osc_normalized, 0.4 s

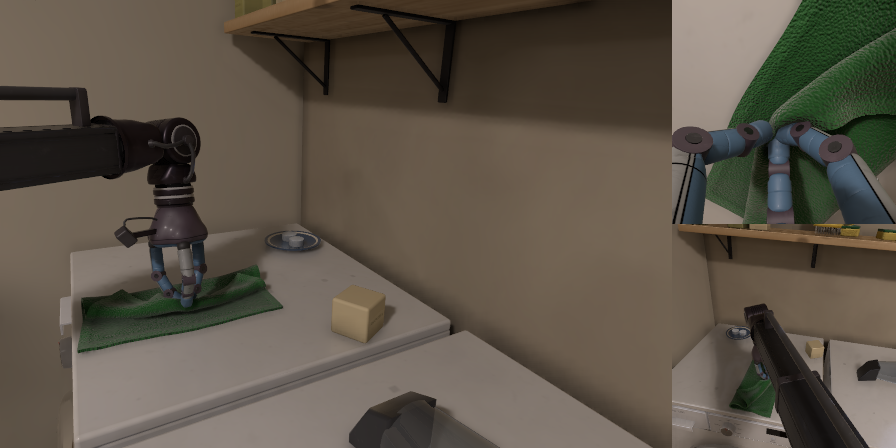R 420 -728 34, -18 1 -98, 98 -1 -18, 4, tips 0 -19 143, 5 -3 146, -4 -3 146. Camera -232 -607 362, 81 -50 -30, -51 -86 4

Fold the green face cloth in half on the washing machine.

[0.000, 0.000, 0.000, 0.000, 0.000, 0.000, 0.32, 0.000, -0.176, 0.078, 0.312, 0.195, 0.159, -0.325, 0.200, 0.158]
